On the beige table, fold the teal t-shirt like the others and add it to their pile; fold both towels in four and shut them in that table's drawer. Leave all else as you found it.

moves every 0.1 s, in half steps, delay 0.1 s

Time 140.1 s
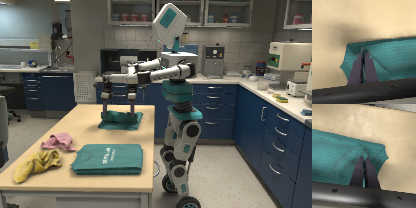C515 R461642680500600505499505400005e457567752 L411642684486599505501495600006e483566641

R499536487 L499536487
R499534487 L499534489
R499534489 L498532491
R498532491 L498532491
R500528494 L498528493
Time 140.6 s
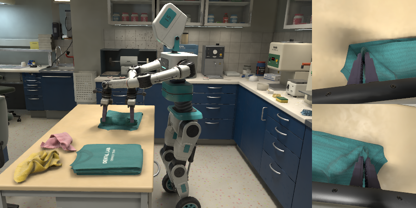C515 R461652677500600505499505400005e461572748 L410652680486599505501495600007e484571641

R501516496 L500518498
hold
R500500500 L500500500
hold
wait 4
R497500503500502500500 L497500505500502500500 B500500503
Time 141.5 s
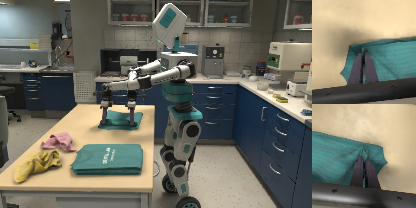C515 R461655676500600505499505400005e462573747 L410655680486599505501495600007e485573642

R497500505 L496500509 B500500508
R497500505500502500500 L498500510 B500500512
R497500505 L498500508500502500500 B500500513
R496500505500502500500 L498500508 B500500510
R494500507 L497500512500502500500
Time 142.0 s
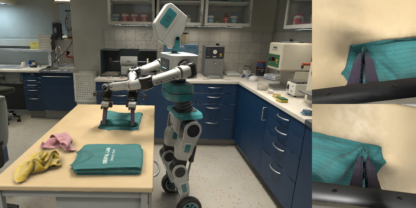C515 R462655674500600505501505400006e460573745 L411655677486599505499495600007e487573641

R493500510500504500500 L494500515500504500500
R493500510 L494500515
R496500507500502500500 L497500512500502500500
hold
hold
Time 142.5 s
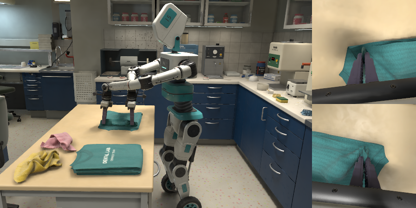C515 R461655676500600505499505400005e459573746 L410655680486599505502495600006e486573644

hold
R500500500
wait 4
R502502494500492506500 L499504496500504500500
R501504488499484512500 L500506492500508500500
R502504486499482512500 L500506492500508500500
R502504486500482513509 L498506491500510500508
R502502486498482514500 L498506491501510498500
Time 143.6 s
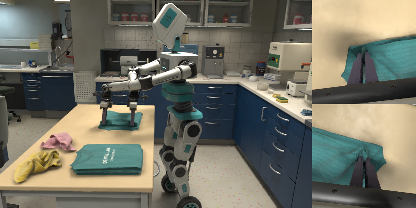C515 R461655674493600504508505400006e460573744 L410655678486599506506495600007e486574643

R502500486496482513524 L499504489500510500523
R502500486496480513500 L499502489500512500500
R502500486496480513529 L498502487500512500533
R502500486496482513500 L497500489500512500500
R502500486496482513515 L497500489500510500514
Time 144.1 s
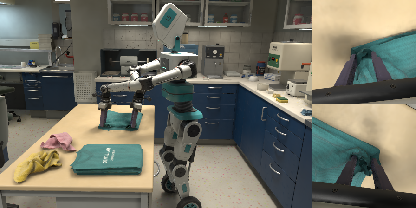C515 R462655670478598499527505404045e461570742 L410656675487599508518495598044e487574643

R502500486497480512500 L499500489500510500500
R502500486497482512500 L499500489500510500500
R502500492498490508500 L498500491500506500500
hold
hold
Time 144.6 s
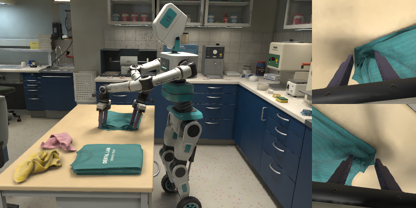C515 R462655667470595493539505408060e462569741 L409656673488599509525494597058e487575643

hold
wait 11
R500502500
R500506500 L500504500500502500500
R501510498499500502500 L500508500
R499512498501500504500 L500510500
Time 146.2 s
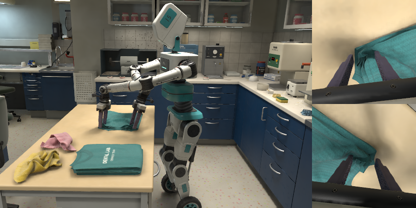C515 R462656667470595492539505408060e462570741 L409657673488599509526495596058e487575643

R499512498 L500510500502500501500
hold
R500502500
hold
hold
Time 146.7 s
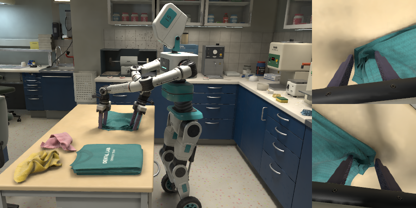C515 R462658667468594493539506408060e463571740 L409658673488599510526494596058e487576643

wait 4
R500502500 L498502499
R500504500 L498504499
L500504500
R500504500 L500504500
R500506500 L500506500
hold
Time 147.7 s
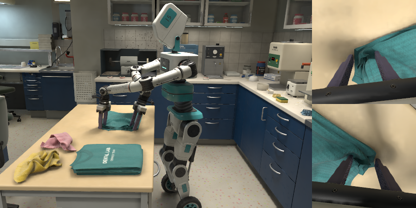C515 R462658667468594493539507408060e463571740 L409659673488599510526494596058e487576643

L500506500
hold
R498506501500500500495 L500506500500500500496
L501506502
R499506504498500499490 L501506502498500499491
R496506505 L501506504
R496506505498500499490 L501506502498500499493
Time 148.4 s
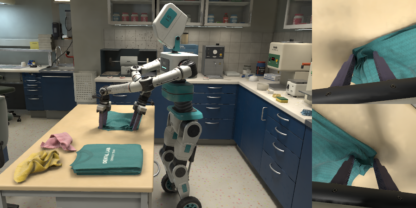C515 R462659667467594493539507408050e463571740 L409659673488599510526493596049e487576643

R497506503 L501508502
R499508504501500498496 L502508501500500500496
R498508506 L501508502
R497508503499500498495 L501508502498500499495
R496508505 L503508505
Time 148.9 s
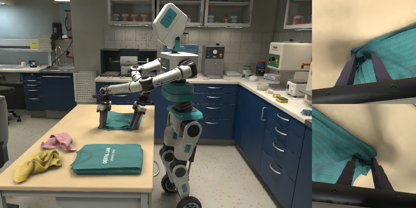C515 R461658668467594493539507408034e462571740 L410659675488599511526493596034e487576643

R498508506498500499494 L501508502498500499495
L501508502
R499510504501500498495 L501510502500500500495
R496510505 L503510503
R496510505499500498493 L501508502499500498494
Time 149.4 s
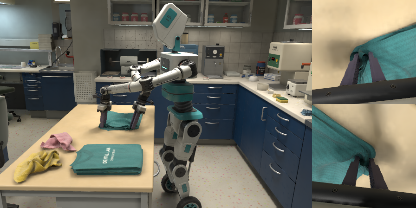C515 R461658669467594493539507408024e461571742 L410659676488599510526493596024e487576644

R498508506 L503510505499500498500
R498510508501500498490 L503510505500500500491
R494510513501500498491 L504508509500500500491
R494510513501500498495 L504510509500500500494
R495510509500500500495 L502510507500500500494
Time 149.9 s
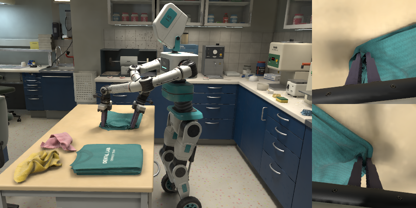C515 R460658671468594492540506408011e460570743 L410659677488599510526493596007e487576644

R498510506502500501494 L501510502
hold
hold
R499510504501500498500
hold
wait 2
